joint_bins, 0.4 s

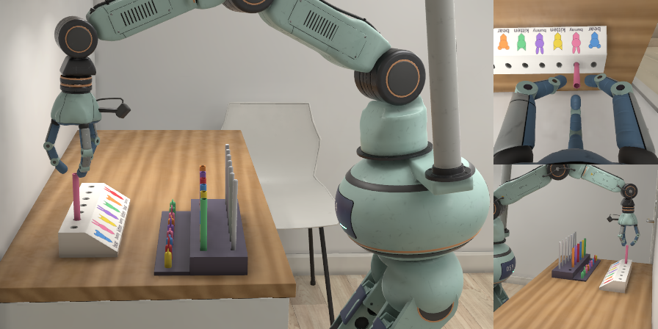R joints -14 47 57 -3 66 -43, 627 153 160, 3 -1 -100, 53 85 1, 33, tips 0 -25 146, 21 12 147, -21 12 147. Torso joints 276. Base. Camera 429 1638 558, -9 -96 -26, -100 9 2

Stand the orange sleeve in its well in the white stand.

130 83 200 128 101 127 60 128 128 128 128 128 128 128 128 128 128 128 128 128
